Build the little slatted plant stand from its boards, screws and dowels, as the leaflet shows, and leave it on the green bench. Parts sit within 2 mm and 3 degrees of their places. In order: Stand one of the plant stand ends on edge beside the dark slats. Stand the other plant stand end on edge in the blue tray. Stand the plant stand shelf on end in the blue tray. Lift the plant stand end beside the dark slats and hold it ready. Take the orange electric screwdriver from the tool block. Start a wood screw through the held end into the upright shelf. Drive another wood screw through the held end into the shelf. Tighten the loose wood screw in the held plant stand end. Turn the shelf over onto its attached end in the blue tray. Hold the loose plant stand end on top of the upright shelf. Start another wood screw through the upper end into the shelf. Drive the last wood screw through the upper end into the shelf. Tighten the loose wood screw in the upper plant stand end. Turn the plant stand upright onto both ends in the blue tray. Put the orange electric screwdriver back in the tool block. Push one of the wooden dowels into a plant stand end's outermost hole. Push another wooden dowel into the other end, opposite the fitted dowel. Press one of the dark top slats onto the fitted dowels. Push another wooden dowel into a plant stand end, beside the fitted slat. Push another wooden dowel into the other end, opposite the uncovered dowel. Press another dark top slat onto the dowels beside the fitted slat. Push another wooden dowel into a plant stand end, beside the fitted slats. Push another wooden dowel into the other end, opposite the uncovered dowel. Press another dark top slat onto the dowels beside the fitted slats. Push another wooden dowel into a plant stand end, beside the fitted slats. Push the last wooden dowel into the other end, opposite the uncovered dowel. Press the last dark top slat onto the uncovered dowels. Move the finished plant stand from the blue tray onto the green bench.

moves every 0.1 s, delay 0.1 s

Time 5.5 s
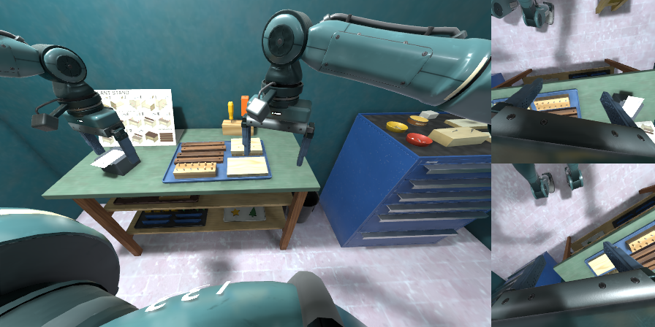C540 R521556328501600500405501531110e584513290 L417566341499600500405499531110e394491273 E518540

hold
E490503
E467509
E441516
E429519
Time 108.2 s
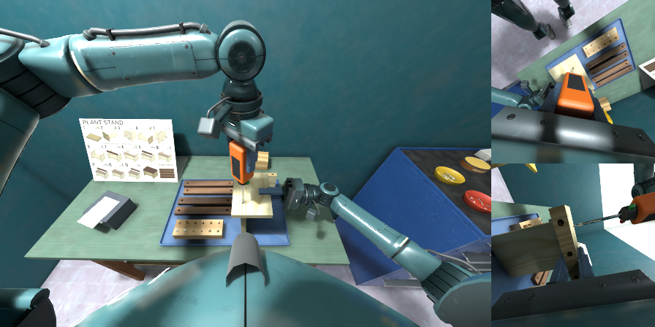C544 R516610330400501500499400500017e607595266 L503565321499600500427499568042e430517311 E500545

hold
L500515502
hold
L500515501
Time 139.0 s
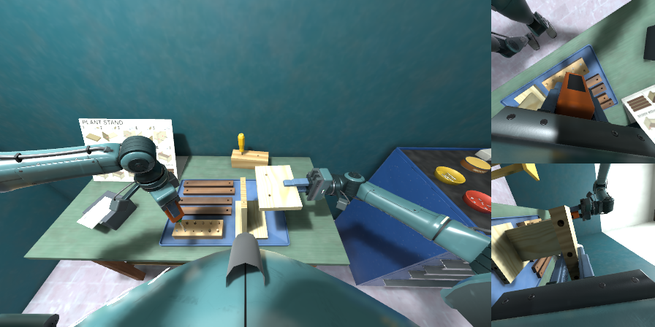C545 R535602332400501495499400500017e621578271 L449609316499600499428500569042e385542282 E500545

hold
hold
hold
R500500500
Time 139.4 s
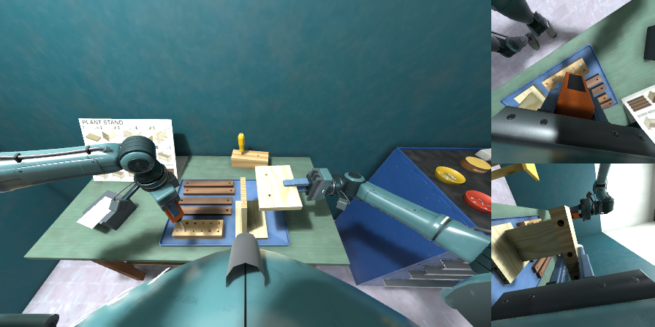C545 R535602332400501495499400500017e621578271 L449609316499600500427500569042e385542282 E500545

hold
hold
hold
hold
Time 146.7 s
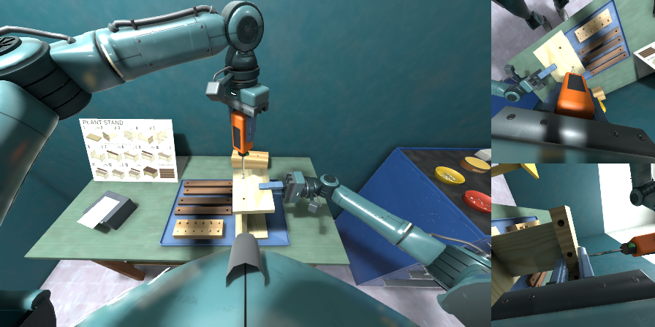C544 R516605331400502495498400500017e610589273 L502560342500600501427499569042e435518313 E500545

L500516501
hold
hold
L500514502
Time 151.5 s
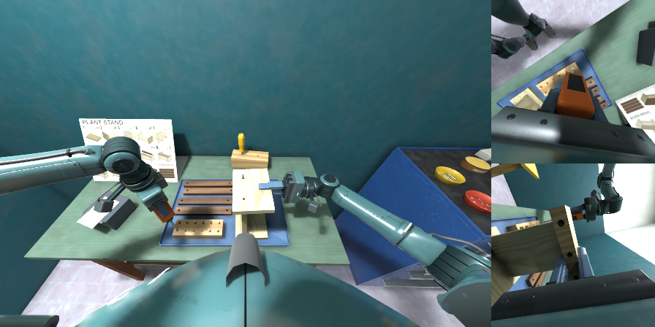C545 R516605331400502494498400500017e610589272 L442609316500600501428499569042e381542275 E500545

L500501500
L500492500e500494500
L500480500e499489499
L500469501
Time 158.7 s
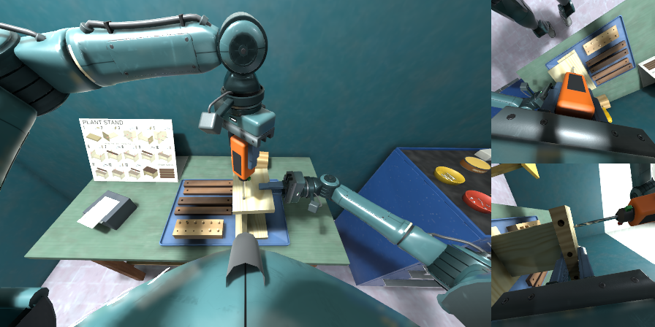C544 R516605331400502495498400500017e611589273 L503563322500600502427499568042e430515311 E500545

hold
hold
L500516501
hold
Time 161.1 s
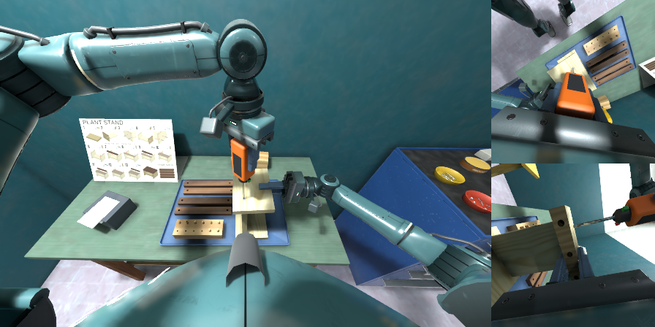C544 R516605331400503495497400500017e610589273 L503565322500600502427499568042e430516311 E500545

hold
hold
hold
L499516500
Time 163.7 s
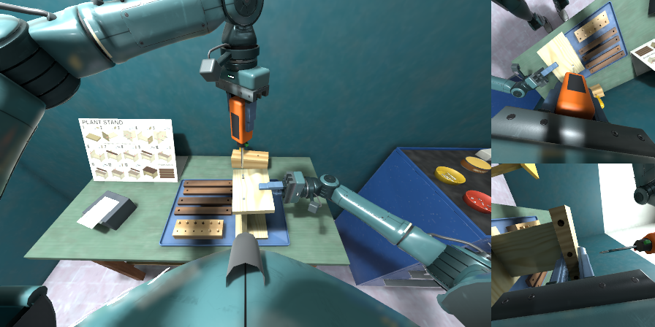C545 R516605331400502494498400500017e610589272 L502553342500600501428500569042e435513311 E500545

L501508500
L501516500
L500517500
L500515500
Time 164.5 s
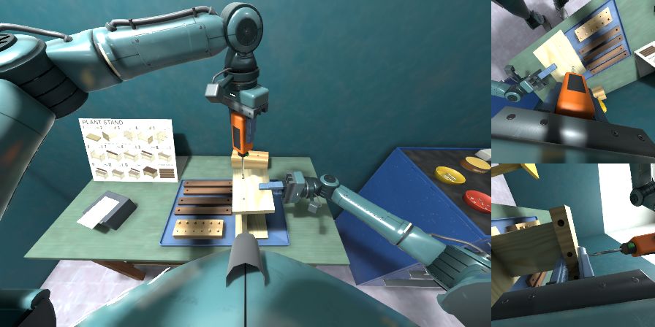C545 R516605331400502494498400500017e610589272 L502561342500600501428499569042e435517312 E500545

hold
hold
L500502500500500499500
hold
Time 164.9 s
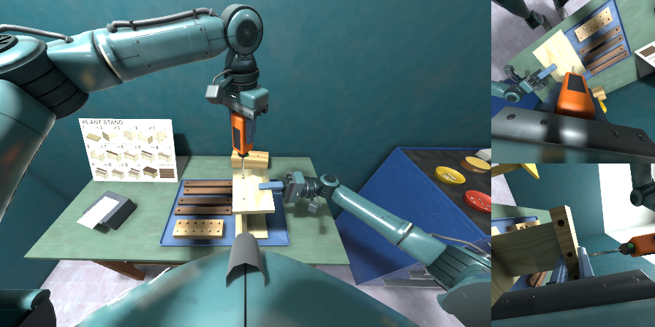C545 R516605331400502494498400500017e610589272 L502562342501600502428499569042e434517312 E500545

hold
hold
hold
hold
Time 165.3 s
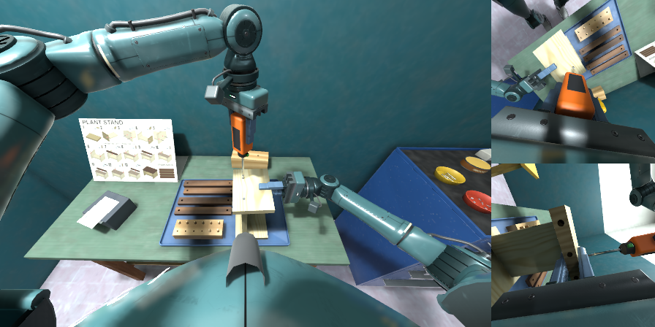C545 R516605331400502494498400500017e610589272 L502562342501600501427500569042e434517312 E500545

L500503500
L500505500
L501508500
L501511500
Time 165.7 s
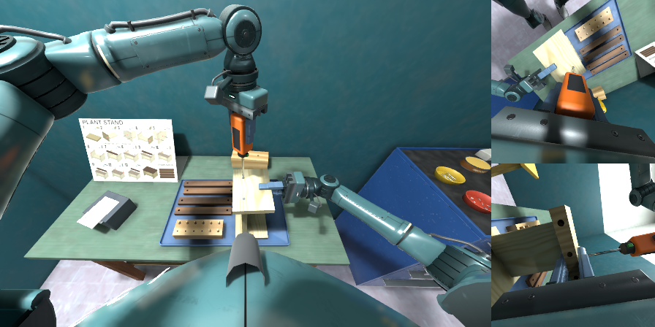C545 R516605331400502494498400500017e610590272 L502562342501600502427500569042e434517312 E500545

L501513501
L500515501
L500516501
hold
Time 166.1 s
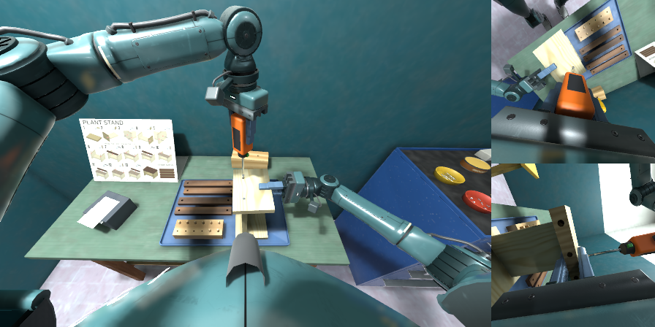C544 R516605332400502495498400500017e610590273 L502562342501600502427499569042e434518313 E500545

L500516501
L500517501
hold
hold
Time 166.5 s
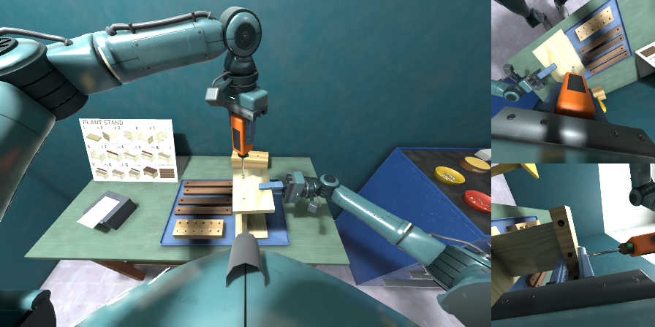C544 R516605332400502495498400500017e610589273 L502562342501600502427499568042e434518313 E500545

hold
hold
hold
L500516501
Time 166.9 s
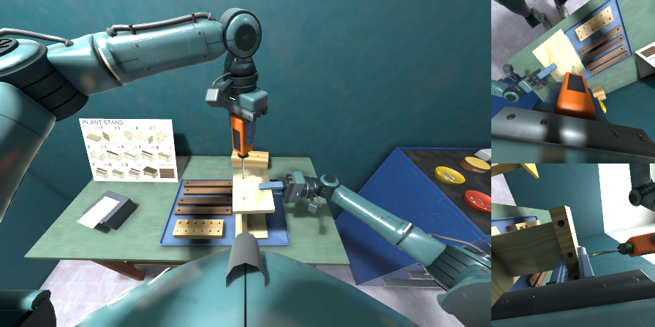C544 R516605331400502495498400500017e610590273 L502563342501600502427499568042e434518313 E500545

L500516501
hold
L500516501
L500517501
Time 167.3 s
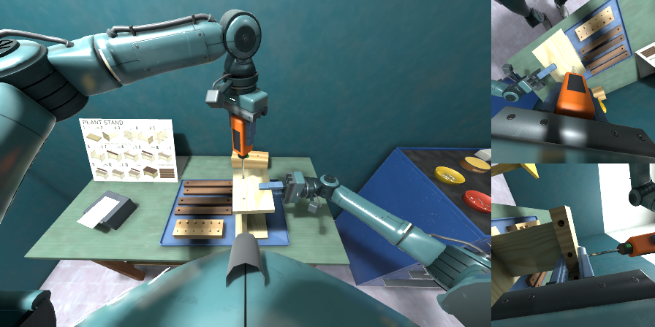C544 R516605331400502495498400500017e610590273 L502563342501600502427499568042e434518313 E500545

hold
hold
L500517501
hold
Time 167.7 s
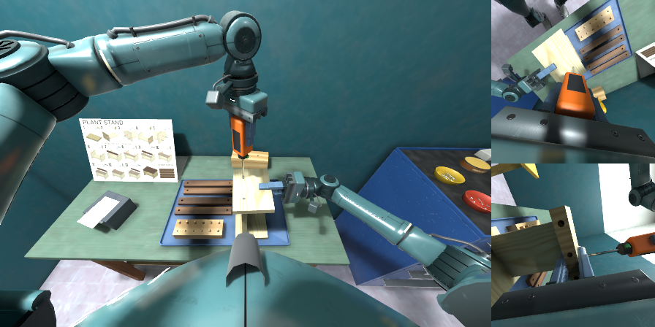C544 R516605331400502495498400500017e610590273 L502563342501600502427499568042e434519313 E500545

hold
hold
L500517501
hold
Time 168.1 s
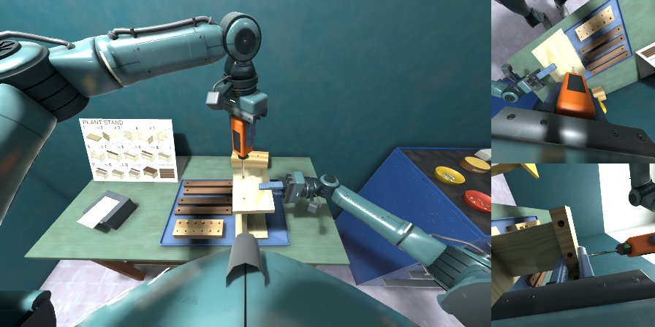C544 R516605331400502495498400500017e610589273 L502564342501600502427499568042e434519313 E500545

hold
L500517501
hold
hold
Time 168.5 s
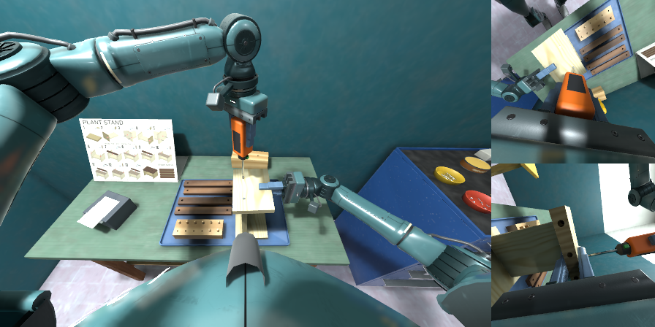C544 R516605331400502495498400500017e610590273 L502564342501600502427499568042e434519313 E500545

L500517501
L500517501
L500517501
L500517501
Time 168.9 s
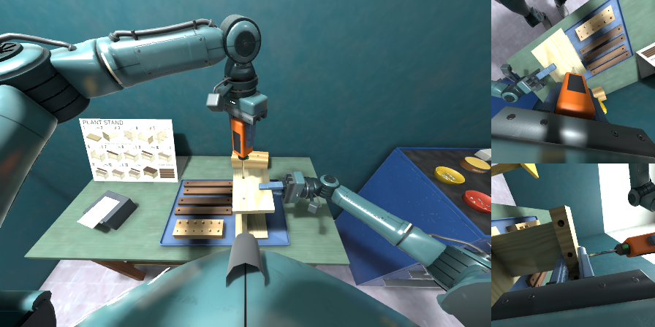C544 R516605331400502495498400500017e610590273 L502565342501600502427499568042e434519313 E500545

L500517501
L500517501
L500517501
hold
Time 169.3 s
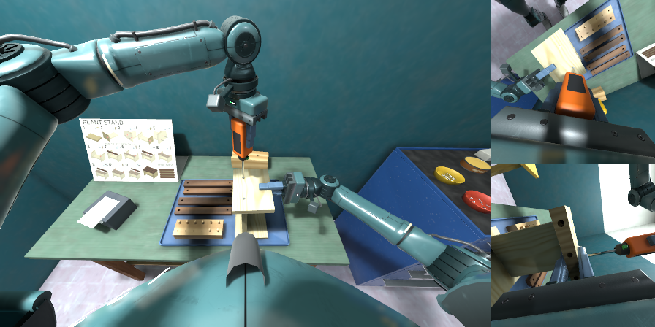C544 R516605331400502495498400500017e610590273 L502565342501600502427499568042e434519313 E500545

L500517501
hold
hold
hold
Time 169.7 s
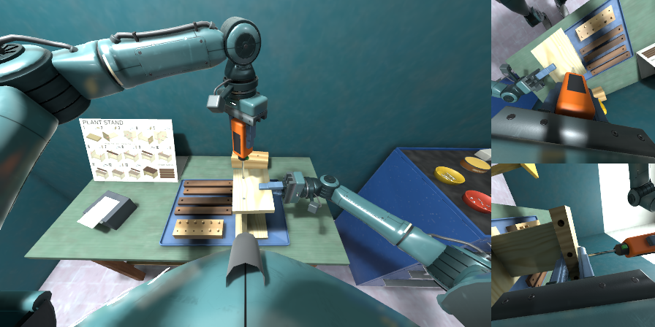C544 R516605331400502495498400500017e610590272 L502565342501600502427499568042e434520313 E500545

hold
hold
hold
hold
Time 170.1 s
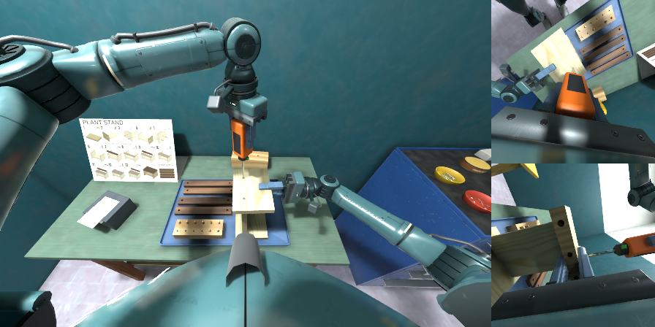C544 R516605331400502495498400500017e610590272 L502565342501600502426499568042e434520313 E500545

hold
hold
hold
hold
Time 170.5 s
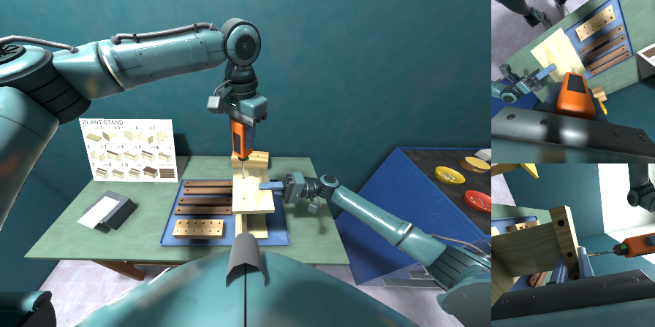C544 R516605331400502495498400500017e610590272 L502566342501600502427499568042e434520313 E500545

L500516500
hold
L500517501
L500517501
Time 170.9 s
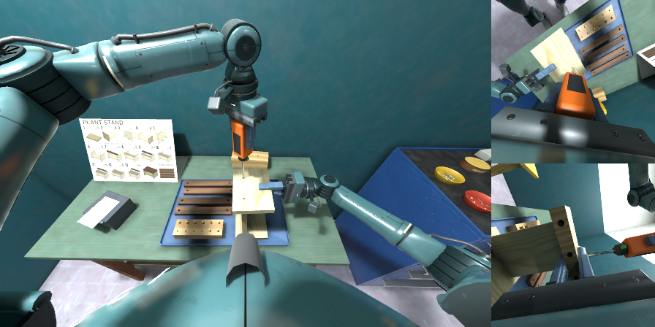C544 R516605331400502495498400500017e610590273 L502566342501600502426499568042e434520313 E500545

hold
hold
L500518500
hold
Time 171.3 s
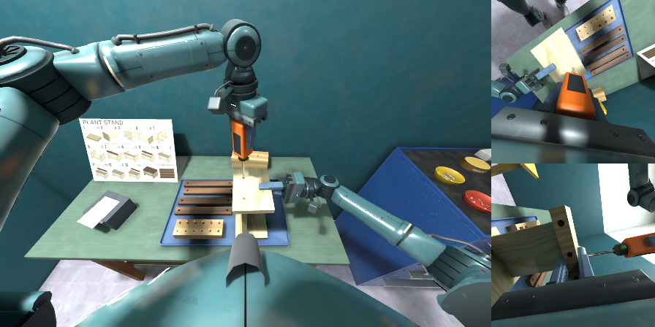C544 R516605331400502495498400500017e610590273 L502566342501600502426499567042e434520313 E500545

L500517501
hold
hold
hold
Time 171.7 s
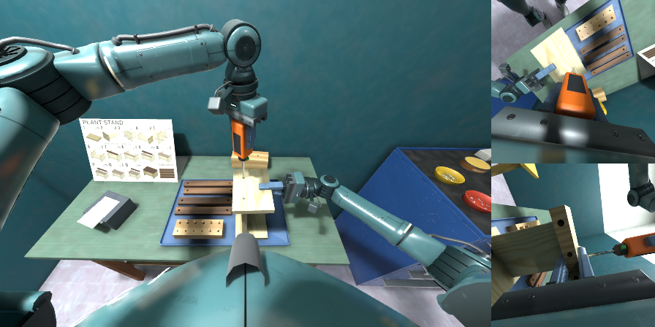C544 R516605331400502495498400500017e610590273 L502566343501600502426499567042e434520313 E500545

hold
L499506500
L496494500
R500504500500500498500 L480484499499504501500
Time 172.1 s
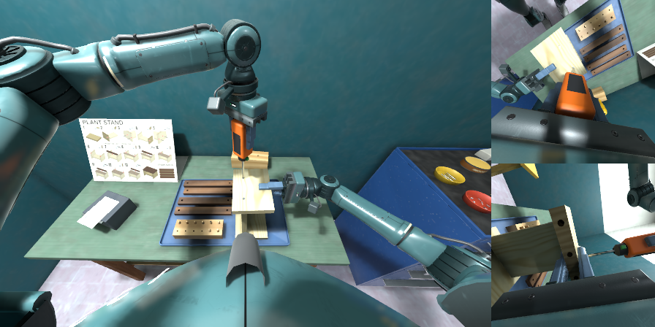C545 R516605331400502494498400500017e610589272 L502565342502600502428500569042e433520312 E500545

R500503500500500500500 L460477498499504502500
L448478497499504501500
R499501500 L442482497499505500500e454496481
R499492500 L440485497500505500500e454496477
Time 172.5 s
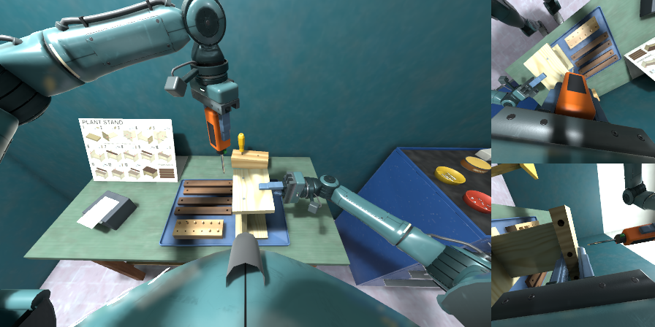C545 R516605331400501494499400500017e610590272 L481557340501600501433500574042e416518306 E500545

R499481499 L440485497500505501500e457499475
R498474498506495496500 L440485496500505501500e461501474
R497476496512489491500 L441485496499505501500e464494470
R497477495516484486500 L445486497499505501500e470492471
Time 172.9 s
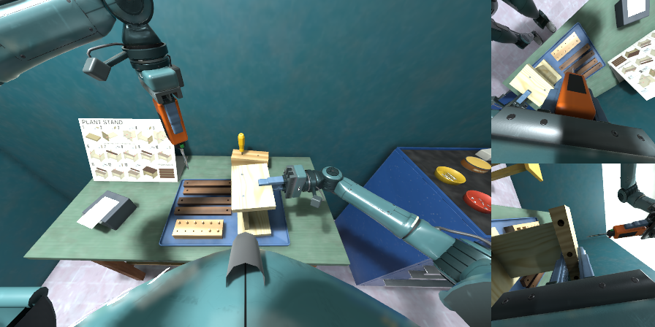C545 R515598330401509489492401494017e613586274 L458551338500600500438500578042e403518297 E500545

R497478493519481483500 L451487497500504501500e476497475
R498484493521480482500 L463491498500503501500e483498481
R499492492521481483500 L476493499e490494486
R501501492520481483500 L488496499e496495493
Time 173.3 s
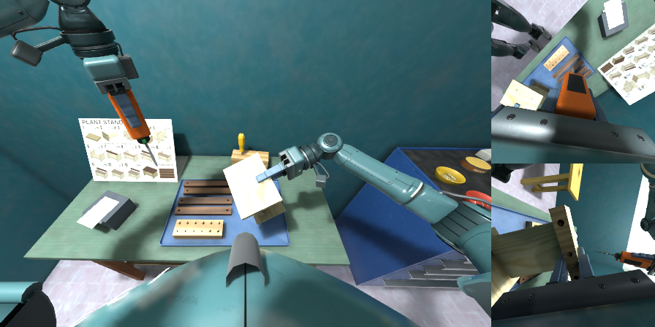C545 R515591327417545468470415457017e612571290 L438547337500600500442500582042e391515285 E500545

R503509492520480482500 Le499497497
R505516492521480482500
R507522492521481482500 L501499500500501500500
R508526493521481481500
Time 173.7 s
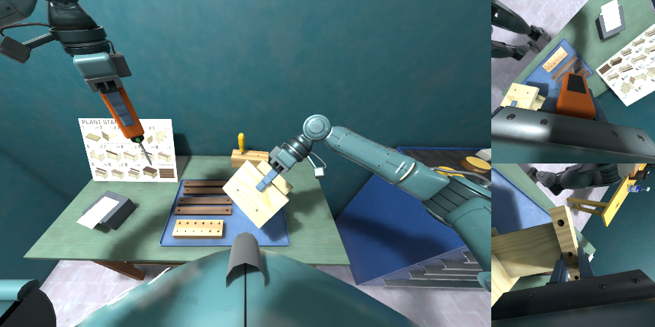C545 R517598323445576466467443424017e607565297 L437547337499600500443500582042e391514284 E500545

R508530493521480481500
R508539492520480481500
R509547491520481481500
R509548492519483483500
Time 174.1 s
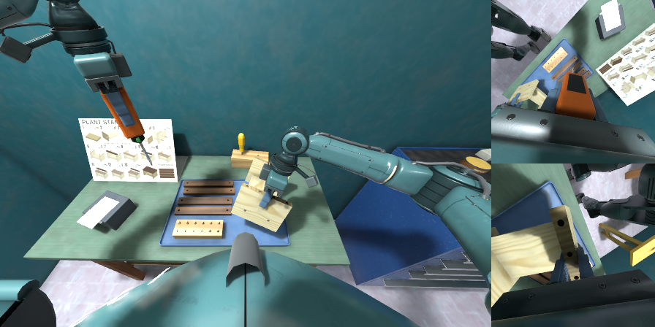C545 R520612321475594479480474406017e603563301 L437547337499600500443500582042e391514284 E500545

R508542493517484485500e488504505 L500499499
R505531495514488488500
R503519497510492492500
R502509498505496496500
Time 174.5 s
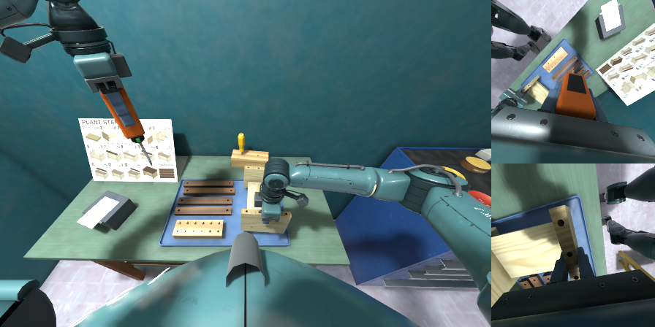C545 R523629318498600498498498400017e597566303 L437547337499600500443500582042e391514284 E500545

hold
hold
hold
R500503500503500500500
R499508501504499500500
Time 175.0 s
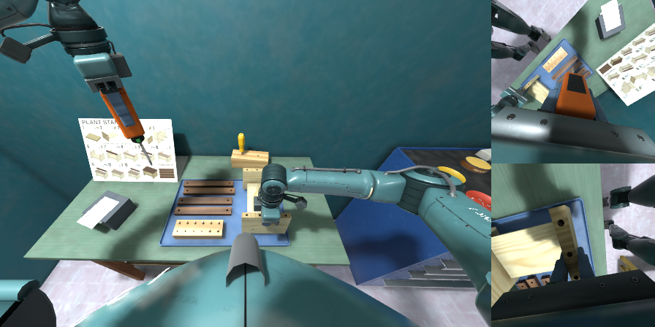C545 R523631318500600499500499400017e596567303 L437547337499600500443500582042e391514284 E500545

R499509500
R500506501
R500503500
R500500500
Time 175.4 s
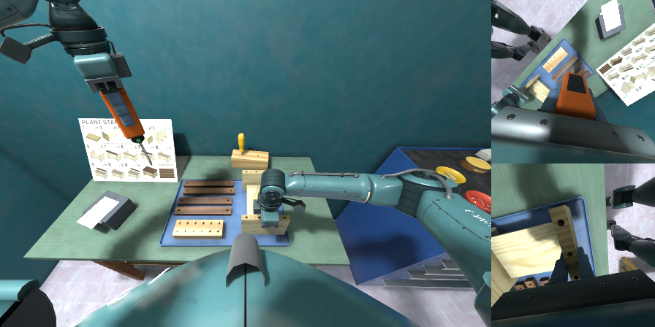C545 R523635318500600501501501400017e596568302 L437547337499600500443500582042e391514284 E500545

hold
hold
R500500501
R500502501
R500503500
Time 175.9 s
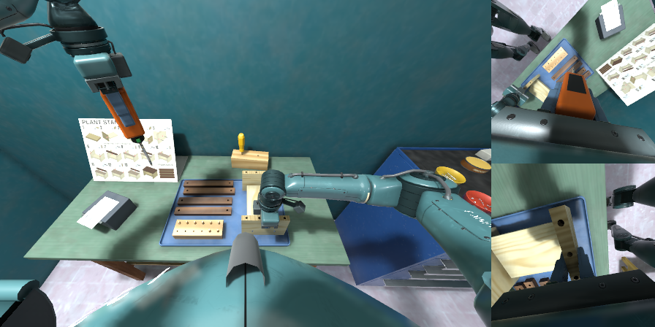C545 R523636318500600501501501400017e596569302 L437547337499600500443500582042e391514284 E500545

R500503500
R500504500
R500505500
R501499500501500501500
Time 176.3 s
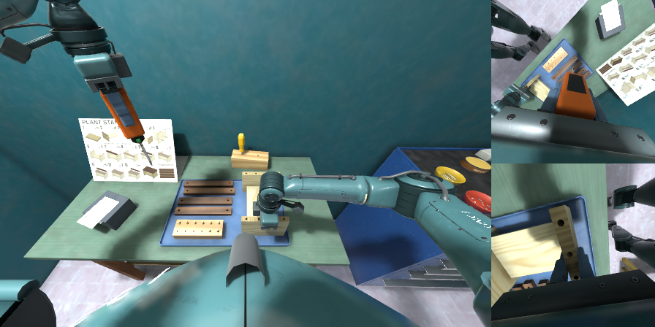C545 R523637318501600501501501400017e595569303 L437547337499600500443500582042e391514284 E500545

hold
hold
hold
hold
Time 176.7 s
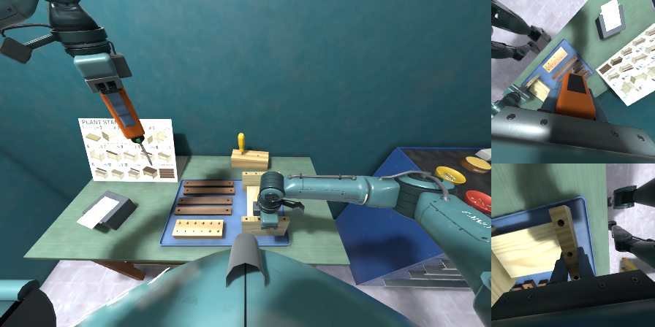C545 R523637318501600501501501400017e595569302 L437547337499600500443500582042e391514284 E500545

R500499500502500501500
R500500500502500501528
hold
R500500500
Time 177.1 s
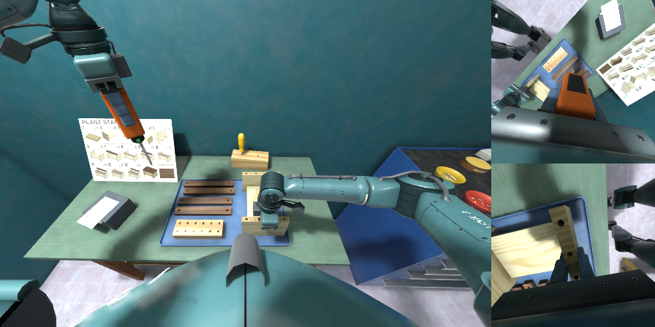C545 R523637318500600502501502400026e595569302 L437547337499600500443500582042e391514284 E500545

hold
hold
hold
hold
hold
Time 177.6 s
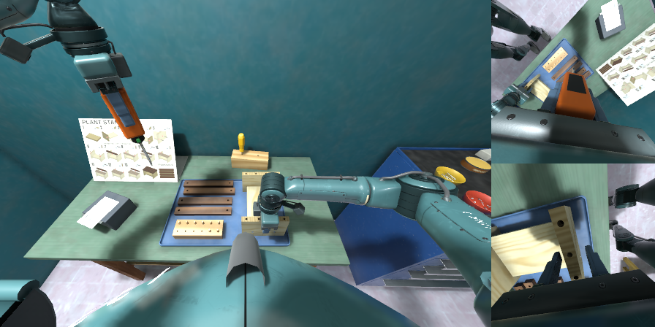C545 R523637318500600503501503400045e596569302 L437547337499600500443500582042e391514284 E500545

R500496500
R500485500
R500471500
R501457500
R505450500500504500500
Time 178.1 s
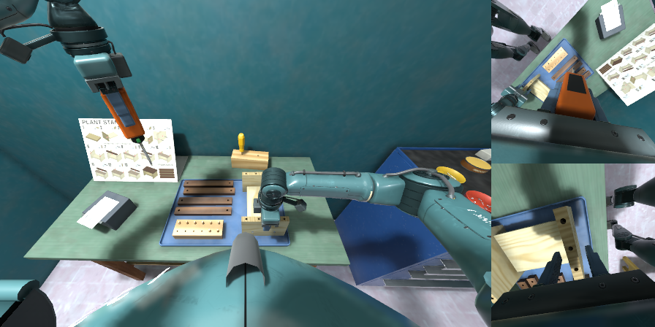C545 R523630318500600503501503400045e596567303 L437547337499600500443500582042e391514284 E500545

R514455500499515500500
R523463501499526500500
R529469502499531500500
R532472502499533500500e524485488
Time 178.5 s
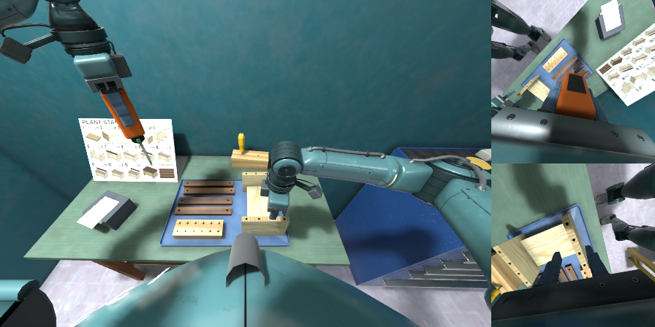C545 R529611318500600503480503402045e602559303 L437547337500600500443500582042e391514284 E500545

R532473502499534500500e526484486
R532472502500534500500
R532472502499534500500
R531473502499534500500
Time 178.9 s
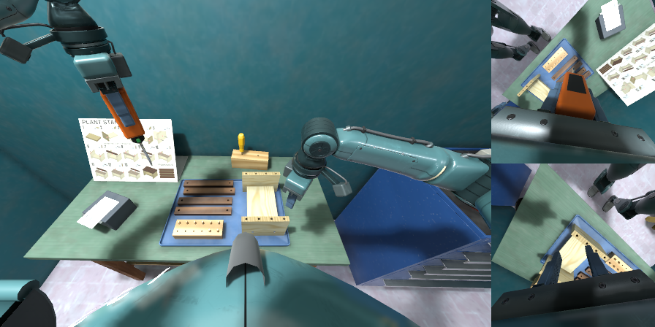C545 R545597319501600502429502429045e616551295 L437547337500600500443500582042e391514284 E500545

R531473502499533500500
R531473502499533500500
R529474503500531500500
R525478502500527500500
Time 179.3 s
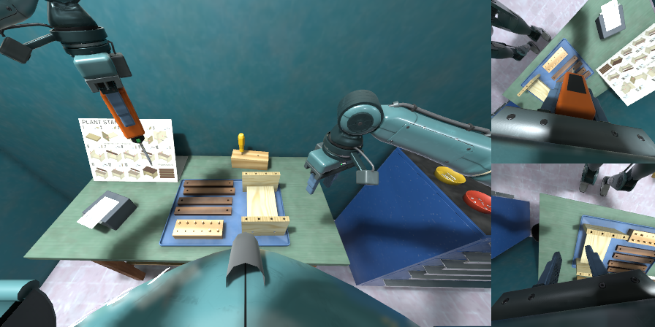C545 R556586320501600501406501467045e622547289 L437547337500600500443500582042e391514284 E500545

R519484501500520500500
R512490500499512500500
R505495501500505500500
hold
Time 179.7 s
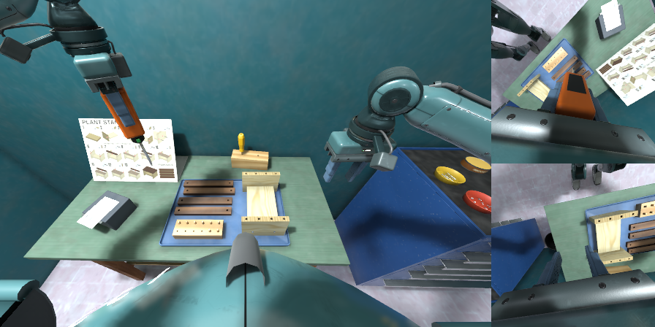C545 R565579321501600500400501498045e627543284 L437547337499600500443500582042e391514284 E500545

R500500500500500500500
hold
B500500498
B501498488
B503496472
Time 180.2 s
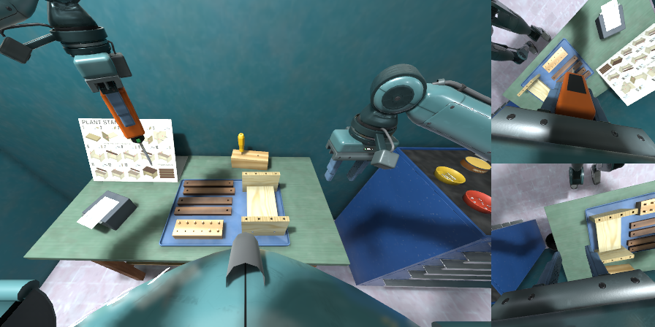C545 R565578321501600500400501499045e627543284 L437547337499600500443500582042e391514284 E500545

B505493455
B507491443
B507490436
B507491435
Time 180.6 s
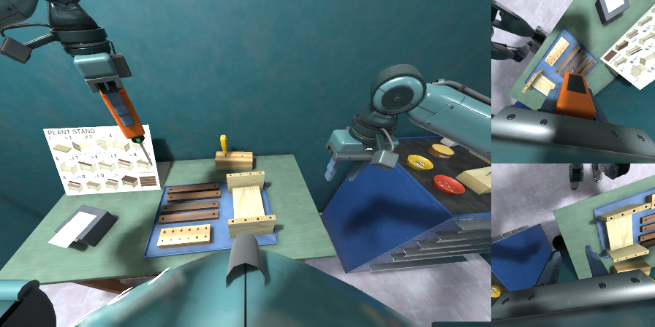C545 R565578321501600500400501499045e629543281 L437547337500600500443500582042e393514288 E500545

B507492440
B506493449
B504494463
B502497480
